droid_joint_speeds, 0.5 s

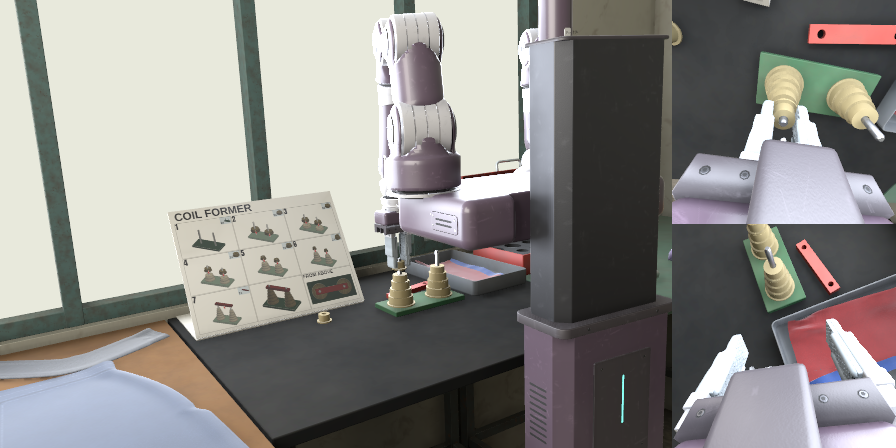R joints 26 51 5 128 -107 -42 -3, 338 -165 148, 6 68 -73, 99 -11 -2, 93. L joints -20 15 56 97 -1 12 25, 338 89 116, 1 0 -100, 8 -100 0, 25. Torso joints 781. Base. Camera -832 747 460, 90 -39 -18, -41 -91 -7

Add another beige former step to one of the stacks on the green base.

[0.00, 0.00, 0.00, 0.00, 0.00, 0.00, 0.00, 0.02, 0.00, 0.07, 0.03, -0.05, 0.00, -0.05, 0.00, 1.00, 0.000, 0.000, 0.000, 0.000]
